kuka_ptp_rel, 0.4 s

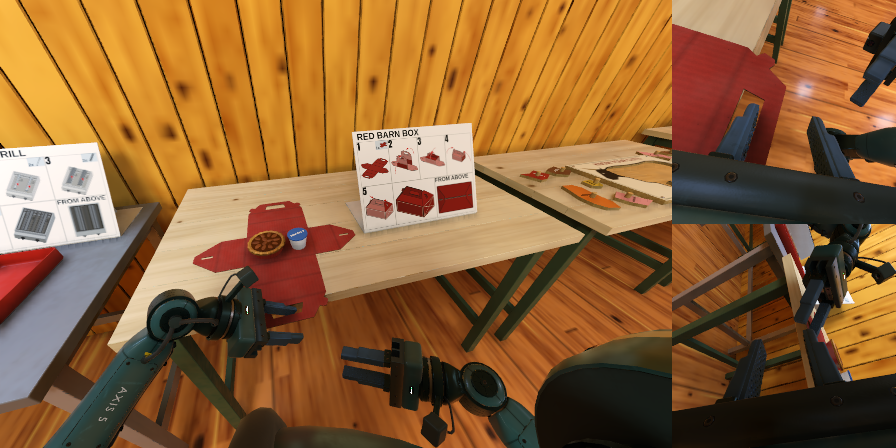R joints -37 25 -2 130 99 -44 20, 288 -98 814, 48 87 -12, 24 0 97, 40. L joints 21 24 -34 116 -113 75 -37, 385 -10 826, 6 -79 -61, -100 -8 -1, 51. Torso joints 319. Base. Camera 113 -24 1262, 78 -22 -59, -27 -96 0

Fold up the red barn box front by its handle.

L: PTP_REL {A1 -5.69, A2 2.86, A3 -1.09, A4 8.94, A5 -3.41, A6 -1.15, A7 4.08}
L: GRIP(51.1)
